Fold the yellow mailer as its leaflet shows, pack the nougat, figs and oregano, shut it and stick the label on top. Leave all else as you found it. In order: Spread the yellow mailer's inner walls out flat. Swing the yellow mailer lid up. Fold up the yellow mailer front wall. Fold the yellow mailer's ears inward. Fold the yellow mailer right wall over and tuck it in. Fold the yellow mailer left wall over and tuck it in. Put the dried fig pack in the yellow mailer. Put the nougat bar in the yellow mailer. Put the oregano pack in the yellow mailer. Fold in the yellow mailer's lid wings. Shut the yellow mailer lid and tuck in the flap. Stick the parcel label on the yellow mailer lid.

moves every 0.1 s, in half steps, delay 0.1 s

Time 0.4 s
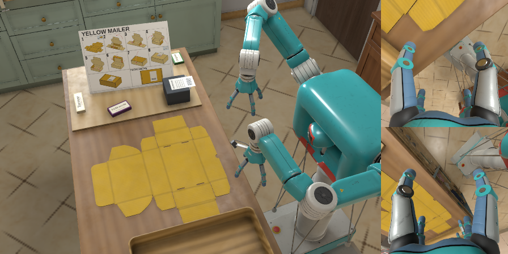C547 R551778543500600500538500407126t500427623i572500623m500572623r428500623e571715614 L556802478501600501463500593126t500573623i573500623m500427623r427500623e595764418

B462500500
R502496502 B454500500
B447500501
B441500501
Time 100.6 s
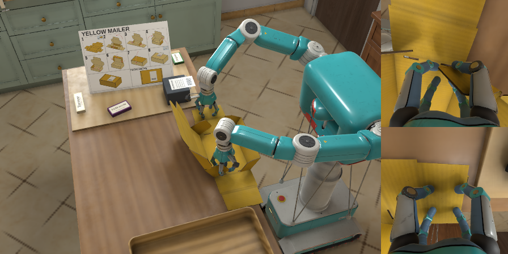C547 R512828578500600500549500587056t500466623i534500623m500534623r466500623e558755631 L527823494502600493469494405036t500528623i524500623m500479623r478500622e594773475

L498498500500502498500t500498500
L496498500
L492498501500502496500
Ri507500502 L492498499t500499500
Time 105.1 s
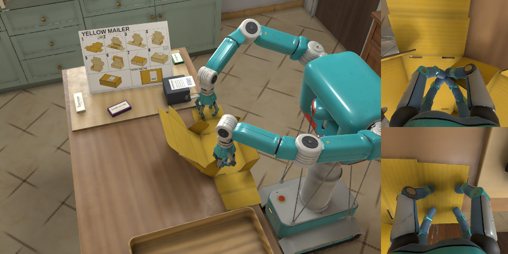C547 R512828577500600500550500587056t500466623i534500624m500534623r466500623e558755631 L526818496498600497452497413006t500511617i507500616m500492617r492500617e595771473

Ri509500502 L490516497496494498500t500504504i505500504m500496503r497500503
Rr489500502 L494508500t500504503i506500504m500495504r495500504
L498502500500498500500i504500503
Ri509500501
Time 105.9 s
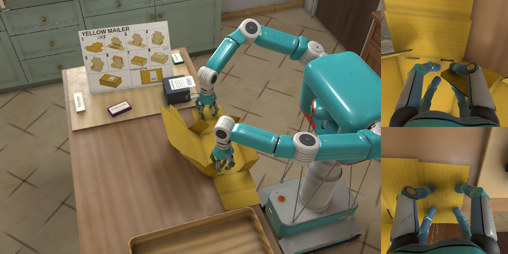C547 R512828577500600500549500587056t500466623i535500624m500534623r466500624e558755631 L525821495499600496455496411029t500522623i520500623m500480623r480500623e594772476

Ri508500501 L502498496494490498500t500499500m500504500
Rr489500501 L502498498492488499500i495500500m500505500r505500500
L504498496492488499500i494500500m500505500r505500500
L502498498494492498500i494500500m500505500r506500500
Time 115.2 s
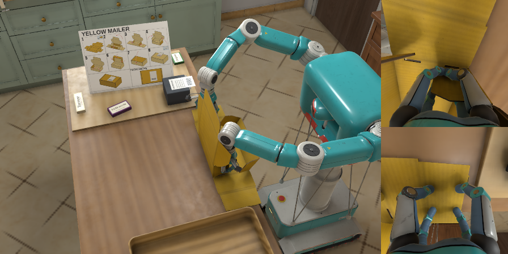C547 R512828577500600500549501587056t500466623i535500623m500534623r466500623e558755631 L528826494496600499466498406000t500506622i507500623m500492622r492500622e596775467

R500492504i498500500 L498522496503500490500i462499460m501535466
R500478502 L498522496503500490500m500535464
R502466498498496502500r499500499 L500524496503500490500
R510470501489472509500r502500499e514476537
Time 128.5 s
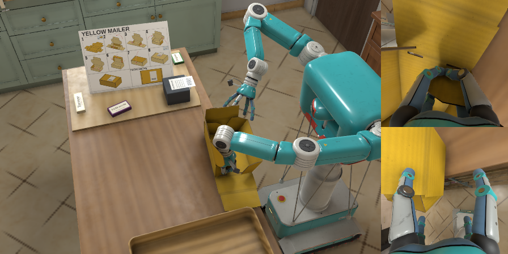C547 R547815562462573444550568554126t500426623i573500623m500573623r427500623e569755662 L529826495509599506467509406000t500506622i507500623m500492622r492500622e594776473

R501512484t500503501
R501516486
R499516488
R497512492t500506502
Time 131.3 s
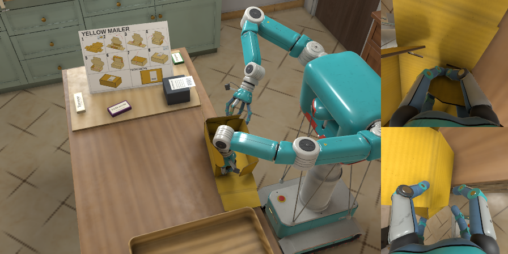C547 R541815557459570441542571556058t500457623i528500624m500528623r436500623e566757658 L529826495509599506467509406000t500506622i507500623m500492622r492500622e594776473

R490504495504496500500t500512500
R489504493502496500500t500512500
R489506493502494502500t500504499i493500498m500494498r507500501
R489506493t500514494i476500488m500477489r529500501e497494492
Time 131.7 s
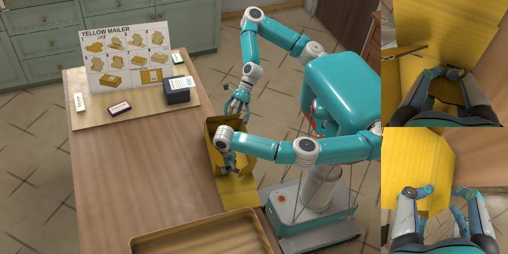C547 R539814556459569440539572557044t500469623i525500623m500526623r436500623e566757658 L529826495509599506467509406000t500506622i507500623m500492622r492500622e594776473

R489504493504496502500t500511495m500477489r529500501
R488504495504494502500t500505498i491500496m500490496r515500501
R488506497502494502500t500497501i508500504m500507504r499500500
R488504497t500496502i511500506m500510505r497500500
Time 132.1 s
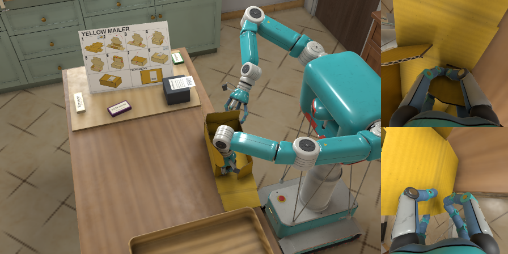C547 R538814555461568439535573559021t500474620i508500616m500508616r449500625e566756658 L529826495509599506467509406000t500506622i507500623m500492622r492500622e594776473

R486504495502498502500i508500504
R487502493502494504500
R491502493502492504500t500500502i496500500m500497500r505500500
R495502492502492504500r506500500
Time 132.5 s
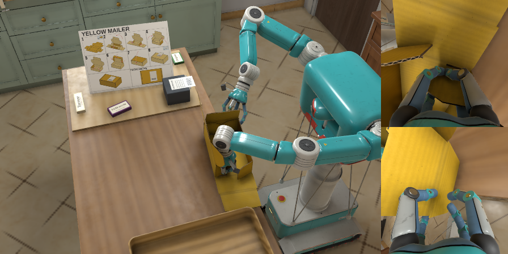C547 R537814555461567437531574560029t500475620i517500620m500517620r445500624e566756658 L529826495509599506467509406000t500506622i507500623m500492622r492500622e594776473

R497502492500492504500
R499504492500490504500
R501502492500490504500
R503502492500490504500
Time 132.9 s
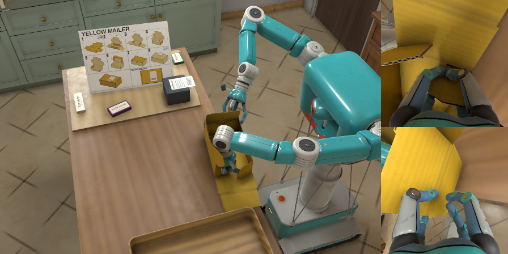C547 R537813555463566434524575561023t500477620i512500620m500513620r445500624e566757659 L529826495509599506467509406000t500506622i507500623m500492622r492500622e594776473

R503502492502488506500
R501502492502488506500t500499502i497500500m500497500r509500500
R503502490500490504500
R501502492500494502500
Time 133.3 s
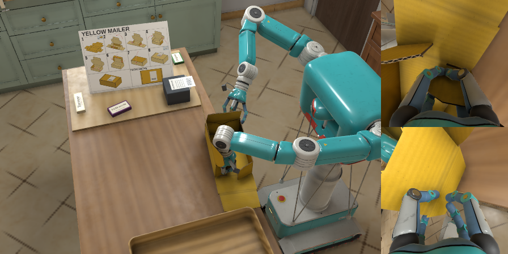C547 R537813554465564431517576563019t500479620i511500620m500512620r446500624e567757660 L529826494509599506467509406000t500506622i507500623m500492622r492500622e594776473

Rt500498501i498500499m500498499r509500499
hold
Rm500499500r509500500
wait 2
Rt500497501i501500500m500501500
Rt500493502i510500502m500509502r512500500
R500502496t500487503i521500504m500520503r516500500
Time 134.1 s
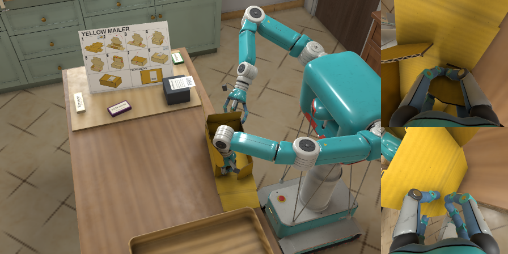C547 R538813554466563431515577562017t500480620i509500619m500510620r446500623e567757660 L529826494509599506467509406000t500506622i507500623m500492622r492500622e594776473

Rt500485504i525500504m500524503r518500500
Rt500484504i519500502r520500500
Rt500482504r523500499
Rt500480504r526500498
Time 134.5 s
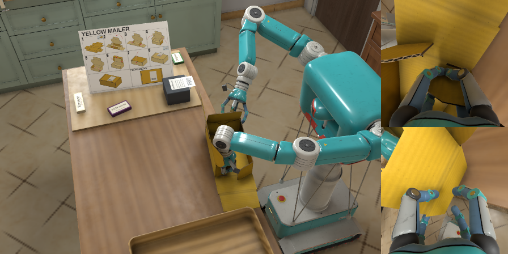C547 R538813554466564431516576563043t500477620i533500623m500533623r448500624e567757660 L529826494509599506467509406000t500506622i507500623m500492622r492500622e594776473

Rt500478504r528500497
Rt500476504r530500496
Rt500475504r532500494
R497496490t500474504r534500493
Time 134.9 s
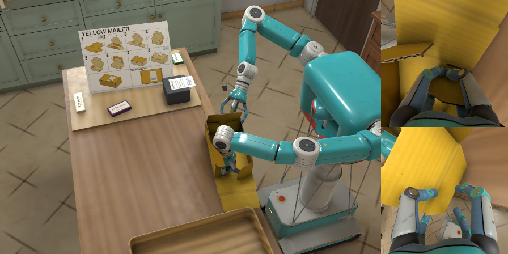C547 R538813555466564431517576562049t500473620i536500623m500535623r451500624e567757660 L529826494509599507468509406000t500506622i507500623m500492622r492500622e594776473

R497496490502496504500t500473503r535500492
Rt500472503r537500491
Rt500475502r533500490
R496500496t500504500i491500498m500492498r510500497
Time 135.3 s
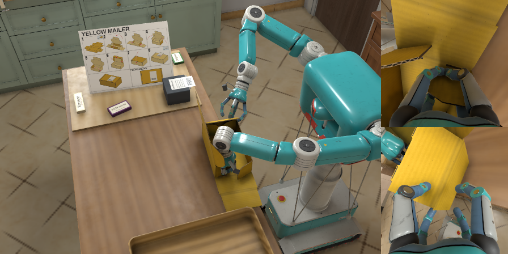C547 R538813554466564431515576563074t500448624i536500623m500535623r477500620e567757660 L529826494509599507468509406000t500506622i507500623m500492622r492500622e594776473

Rt500517499m500491498r496500502 L506524506
Rt500519498r492500503
Rt500514498
Rt500512498i497500499r497500501
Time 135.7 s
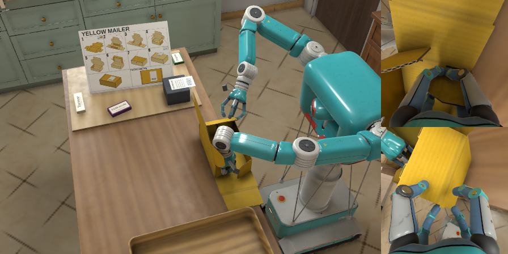C547 R538812553466563430514577563057t500457623i528500622m500527621r476500620e567757660 L529826494509599506468509406000t500506622i507500623m500492622r492500622e594776473

Rt500507501i508500502m500509502r489500503
Rt500507501i509500502m500509502r490500502
Rt500506501
Rt500507500
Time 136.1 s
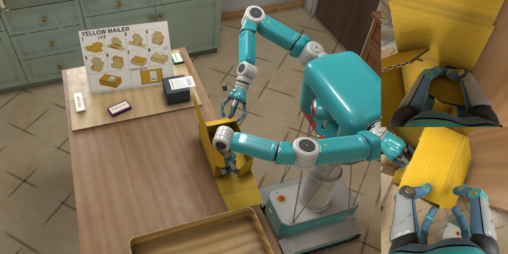C547 R538812553466563430514577563058t500461623i532500623m500532623r468500623e567757660 L529826494509599506468509406000t500506622i507500623m500492622r492500622e594776473

hold
Rt500507499
hold
Rt500508498i499500500m500499500
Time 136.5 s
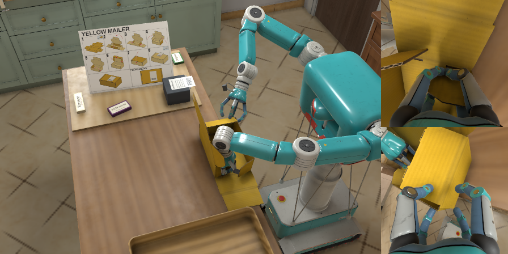C547 R538812553466563430514577563059t500463624i536500623m500535623r464500623e567757660 L529826494509599506468509406000t500506622i507500623m500492622r492500622e594776473

R498504500498498498500t500513499i490500500m500491500r509500500
R498506500496496498500t500514499i488500500m500488500r512500500
R496508500494494496500t500513500i488500500m500488500r499500500
R496510498494492496500t500511499i491500500m500491500r500500499
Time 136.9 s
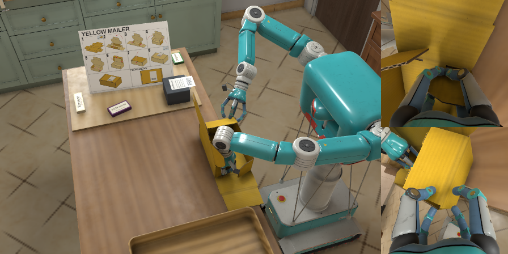C547 R538812553469560427513579560041t500471624i525500623m500526623r469500624e567758661 L529826494509599506468509406000t500506622i507500623m500492622r492500622e594776473

R496512500494492496500t500507497i493500497m500494497r509500497
R496512500492494497500
R496508500494496496500
R496506500
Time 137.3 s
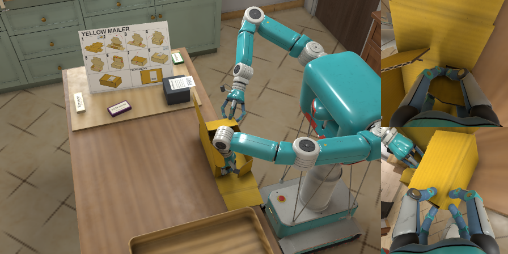C547 R537813552474556421511583555035t500472624i520500621m500520621r474500622e567759662 L529826494509599506468509406000t500506622i507500623m500492622r492500622e594776473

hold
R498506500502500500500i499500500
hold
hold
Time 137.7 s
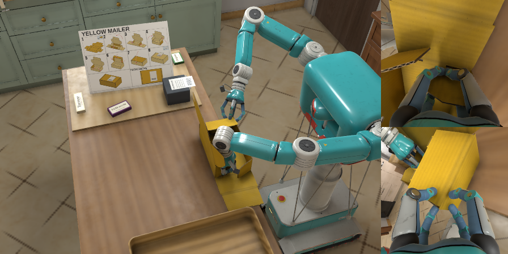C547 R537813552474556421511583555035t500472623i520500621m500520621r475500622e567759662 L529826494509599506468509406000t500506622i507500623m500492622r492500622e594776473

hold
hold
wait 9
R500510500509502487500e498468476
R500512498514504475500e499446462
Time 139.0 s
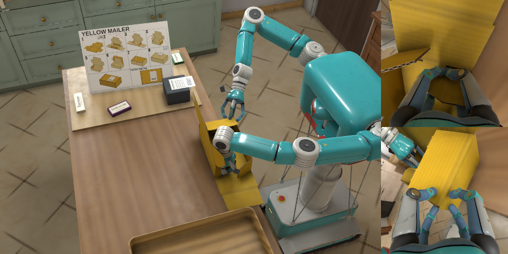C547 R537813552474557422512582556035t500471623i520500621m500520621r475500622e567759662 L529826494509599506468509406000t500506622i507500623m500492622r492500622e594776473

R498510498514502473500i499500499e498466472
R498508500510500471500e491506489
R498508500510498469500
R498506500510498467500
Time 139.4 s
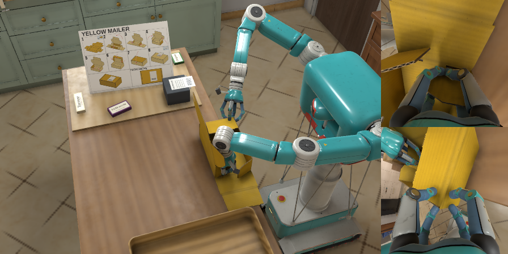C547 R538814552488567427530572562035t500472623i521500621m500520621r477500621e566755657 L529826494509599506468509406000t500506622i507500623m500492622r492500622e594776473

R498508500510500465500
R498508500512500465500
R498510500512500465500
R498510500512500465500
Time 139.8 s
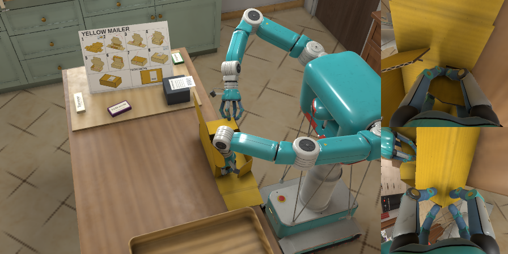C547 R538813552503572431543562566035t500472623i522500621m500520621r477500621e564758656 L529826494509599506468509406000t500506622i507500623m500492622r492500622e594776473

R498510500514500467500
R498510500514500467500
R498510500514500465500
R498512500514500465500
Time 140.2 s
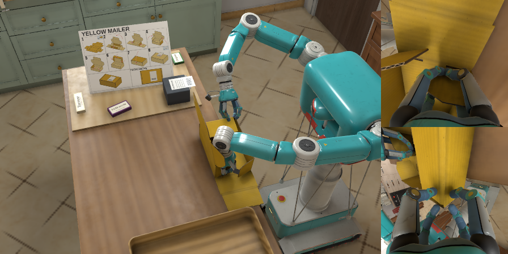C547 R538812552522574437557543570034t500472623i522500621m500520621r478500621e560761650 L529826494509599506468509406000t500506622i507500623m500492622r492500622e594776473

R500512500514500467500
R502512500516500467500
R502510500516498467500
R502510500516498467500
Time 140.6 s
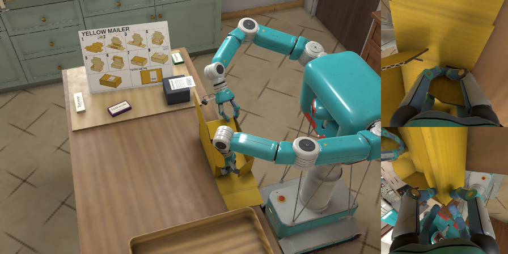C547 R538812552539572443564523574034t500473623i522500621m500520621r478500621e558764643 L529826494509599506468509406000t500506622i507500623m500492622r492500622e594776473

R504510502516498467500
R504512502516498467500
R504510502516498471500
R504510502513498479500
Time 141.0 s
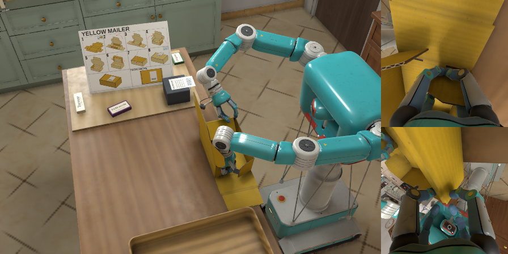C547 R539811552555567451566501575034t500473623i521500621m500520621r478500621e555767635 L529826494510599506468509406000t500506622i507500623m500492622r492500622e594776473

R504510502507500487500
hold
hold
R504514504498500498500i498500500
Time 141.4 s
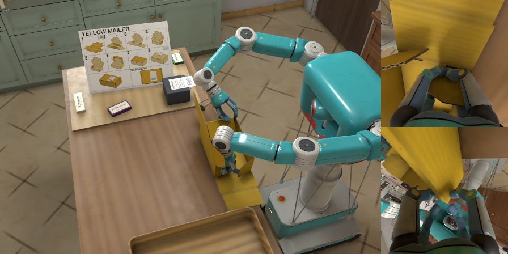C547 R539811552558566452566497575034t500473623i521500621m500520621r478500621e555768633 L529826494510599506468509406000t500506622i507500623m500492622r492500622e594776473

R506516506492502499500t500503499i500500501m500502501r498500501
R508516505488504499500t500501500i504500502m500506502r496500502
R508516503486506499500t500500501i506500502m500507502r495500502
R508518503486504499500i507500503m500506502
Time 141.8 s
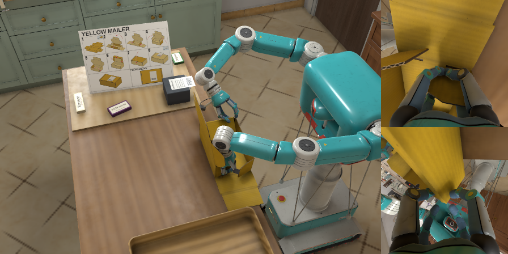C547 R540812553555561443569506573040t500471623i523500621m500524622r475500622e556770639 L529826494510599506468509406000t500506622i507500623m500492622r492500622e594776473

R506518504488504501500t500502500i506500503r497500501
R506518502491502509500i505500502
R504518502493500516500t500505499e507494520
R504518500493500520500
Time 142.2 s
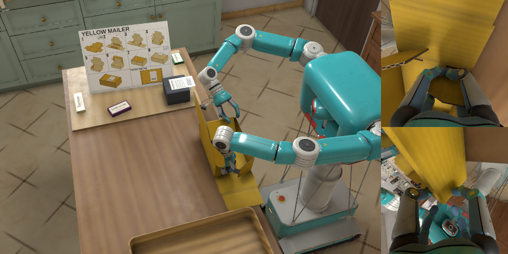C547 R540813553549559437569518570046t500469624i528500623m500527623r472500623e557770645 L529826494509599506468509406000t500506622i507500623m500492622r492500622e594776473

R504516500495500522500t500507499
R502516500496500524500t500507498
R502516500496500524500t500508498
R502516500496498526500t500509498
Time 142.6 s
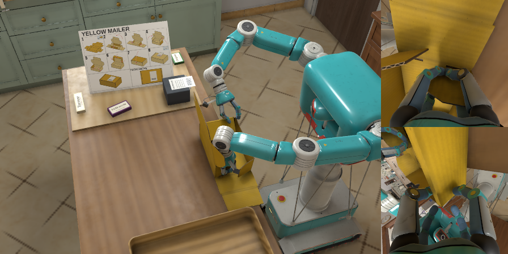C547 R540815553537565433564535569045t500469624i530500623m500527623r472500623e559768650 L529826494509599506468509406000t500506622i507500623m500492622r492500622e594777473

R500516500494498528500t500509498i500500501
R500516500494500528500t500510498
R500516500494500528500i499500501
R500516500494500530500t500511497
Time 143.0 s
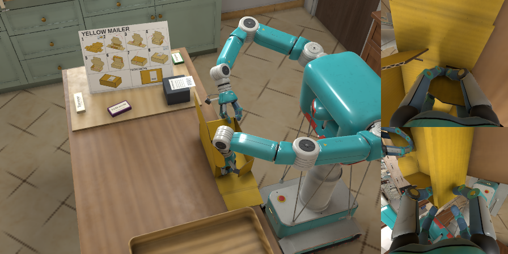C547 R540816553522568430554552566045t500469624i529500624m500527623r472500623e561767654 L529826494509599506468509406000t500506622i507500623m500492622r492500622e594777473

R498514500492498531500
R498514498494498530500t500512497i499500500
R498514498494500528500t500512496
R500510498495500518500t500512496
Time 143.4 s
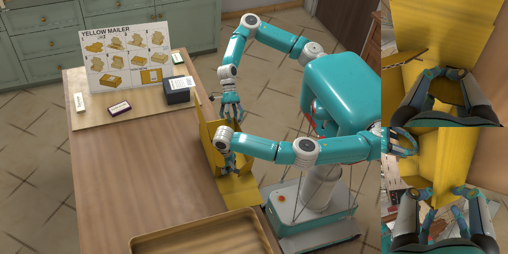C547 R539818553506567426540567563044t500470624i528500623m500527623r472500623e563765658 L529826494509599506468509406000t500506622i507500623m500492622r492500622e594777473

Rt500512496
Rt500513496
hold
R500506498502498500500t500507498i496500500m500496500r505500500
R500506498504500506500t500503499i488500500m500488500r512500500
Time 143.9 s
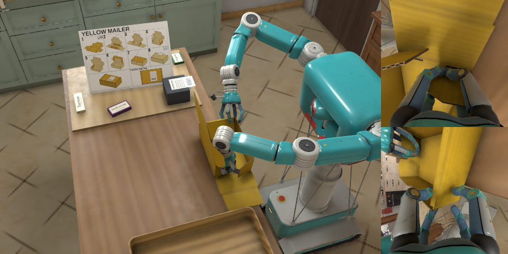C547 R539818553503566425538568562044t500471624i528500623m500527623r472500623e564764658 L529826494510599506468509406000t500506622i507500623m500492622r492500622e594776473

R500506498505502512500t500502499m500488500r513500500
R500506498505504514500i487500500m500487500r513500500e503468488
R500506496507504514500t500502499i485500498m500494499r499500498
R498504494507504516500t500509497i487500494m500490495r510500495
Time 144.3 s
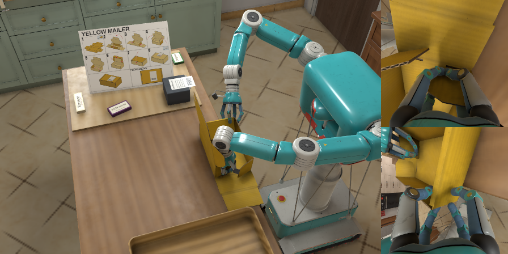C547 R539818553497569428534569564037t500468624i525500625m500518624r481500625e565759657 L529826494510599506468509406000t500506622i507500623m500492622r492500622e594776473

R496504494505504516500t500523491i471500482m500474483r525500484
R496504494505506516500t500520494i476500486m500478487r523500488
R495502492505506516500t500515495i485500492m500483491r514500493
R493500492505504516500t500513495i489500494m500484491r514500492
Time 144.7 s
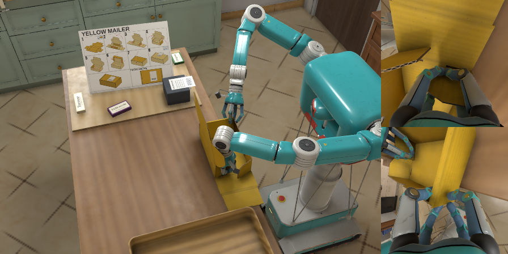C547 R539819554486572432529569567030t500471623i514500620m500514622r487500621e566751654 L529826494509599506468509406000t500506622i507500623m500492622r492500622e594776473

R493500492503504516500t500514495i488500494m500483491r515500492
Rt500515494i487500493m500483490r516500491
R493498492
hold
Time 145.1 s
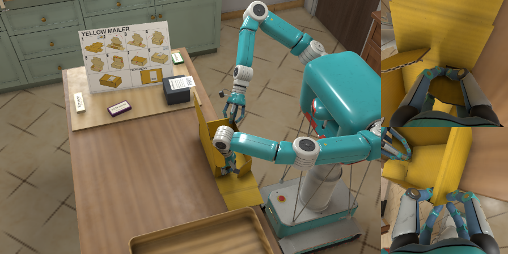C547 R539819554477573435524569568028t500472623i514500620m500514621r488500621e567745650 L529826494509599506468509406000t500506622i507500623m500492622r492500622e594776473

Ri485500492m500481489r517500490
R493498492498500502500t500515493i484500491m500480488r518500489
hold
Rt500517493i482500490m500478487r520500488
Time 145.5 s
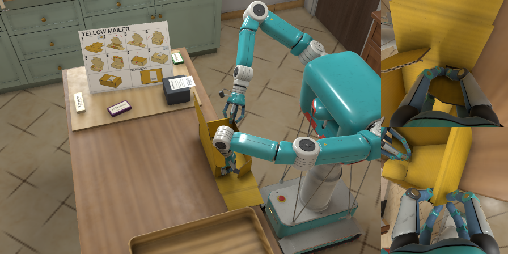C547 R539819554477573435524569569027t500473622i514500620m500514621r488500621e567745650 L529826494509599506468509406000t500506622i507500623m500492622r492500622e594776473

Rt500517493i481500489m500477486r521500487
Rt500518493i480500488m500476485r522500486
Rt500518492i479500487m500475484r523500485
Rt500519491i478500486m500474482r524500483
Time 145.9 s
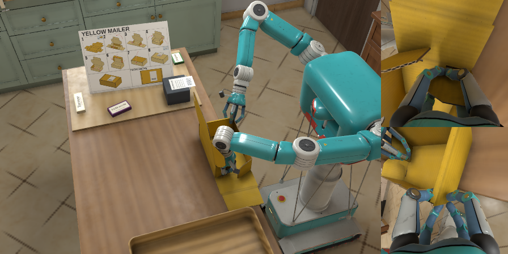C547 R539819554477573436524568569026t500474622i514500620m500513621r488500621e567744650 L529826494509599506468509406000t500506622i507500623m500492622r492500622e594776473

Ri477500485m500474481r525500482
Rt500520490i476500484m500473480r526500481
hold
R491498491t500522489i475500482m500472479r527500479
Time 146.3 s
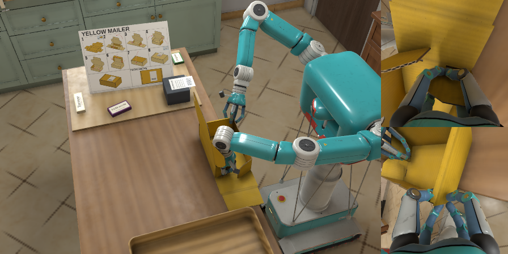C547 R539819554477573436524568569025t500474622i513500620m500512621r488500621e567744650 L529826494509599506468509406000t500506622i507500623m500492622r492500622e594776473

Rt500522488i474500481m500471478r528500478
hold
Rt500523487i472500479m500470476r530500476
Rt500524487i472500478m500469475r530500475
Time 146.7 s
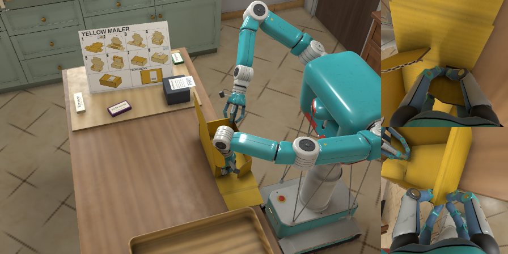C547 R539819554477573436523568570024t500475621i513500620m500512621r489500620e567744649 L529826494509599506468509406000t500506622i507500623m500492622r492500622e594776473

Rt500524486i471500477m500468473r531500474
hold
Rt500520490i476500483m500473480r526500480
R491498491496500500500t500517492i480500487m500477484r523500484
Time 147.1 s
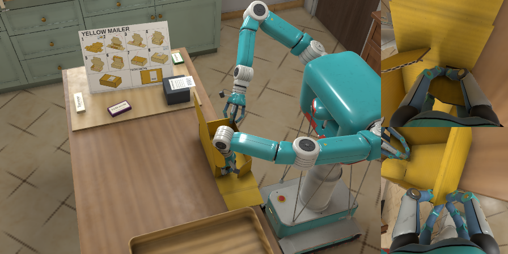C547 R539819554477574436523568570023t500475621i513500619m500512620r489500620e567744649 L529826494509599506468509406000t500506622i507500623m500492622r492500622e594776473

R491498493502500498500t500515494i483500490m500479487r520500487e499492486
R491500493508500495500t500513495i485500492m500482489r518500489e500484476
R490502495518500493500t500512495i486500492m500484490r516500490e498486470
R492504495525498490500t500510496i488500493m500485491r515500491
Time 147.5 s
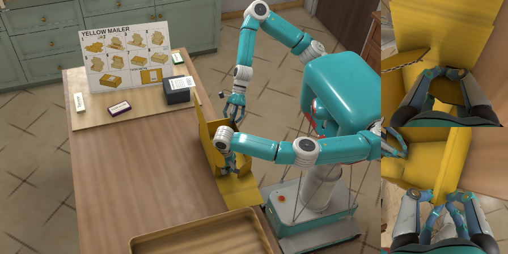C547 R539819554479578442525562574021t500476621i512500619m500510620r489500620e568741645 L529826494509599506468509406000t500506622i507500623m500492622r492500622e594776473

R494504494529496488500i490500495m500489494r513500493
R494506496529496488500t500507498r512500494
R494508496527498488500i492500497m500492496r511500494
R494510496523498488500r510500494
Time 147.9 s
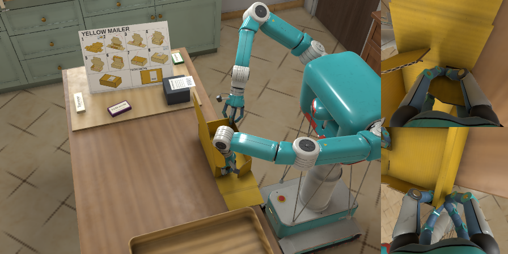C547 R539819554487591460527542587014t500479621i510500618m500506618r492500619e566741637 L529826494509599506468509406000t500506622i507500623m500492622r492500622e594776473

R494512496521496489500
R494514496521494489500t500505498i494500497m500494497r509500495
R494516496519496489500m500495497
R494516496517498491500
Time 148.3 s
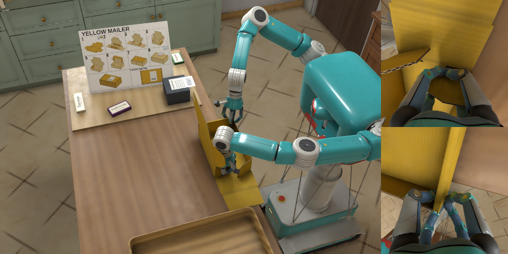C547 R539820554495596474527527592012t500479621i509500618m500505618r492500619e564742632 L529826494509599506468509406000t500506622i507500623m500492622r492500622e594776473

R494518498513498491500t500504498i495500498
R496520498509498491500
R494520498510498493500
R494516498510500493500
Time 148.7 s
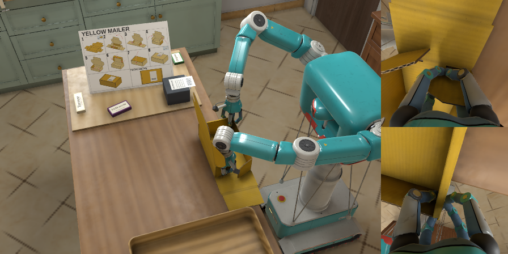C547 R539822554501599483526516595012t500479620i509500618m500504617r492500619e563744626 L529826494509599506468509406000t500506622i507500623m500492622r492500622e594776473

R494514498
hold
hold
R494510500498500498500t500507497i491500495m500491494r512500492
